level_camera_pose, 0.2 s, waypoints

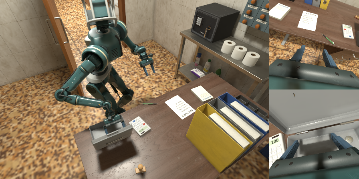R -149 1003 567, 28 74 -61, -91 0 -42, 110. L 113 878 1061, 37 72 -60, -85 -1 -53, 60. Camera 1778, -2 71 70, 100 3 0
R463751392528574439409500458110 L528719515537572440415499447060

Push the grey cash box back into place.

R463751392528575440409500458110 L531717520539574445419500442060
